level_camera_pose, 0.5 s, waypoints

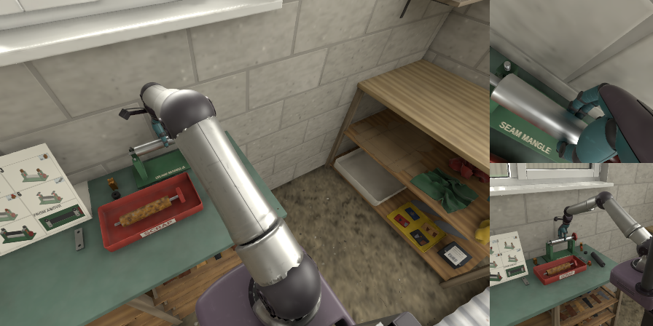R -311 657 639, 14 95 -28, -45 31 83, 34, tips 15 23 124, 23 72 126, 5 72 125, -11 43 56, -22 42 51. Base. Camera 803, 0 78 63, 100 0 0
R422664410514595472455531583034t500500500i500500500m500500500r500500500l500500500 B500500500

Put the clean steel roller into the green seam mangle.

R422679410515595473455531583019t502529490i499483495m500483494r500499500l501500500
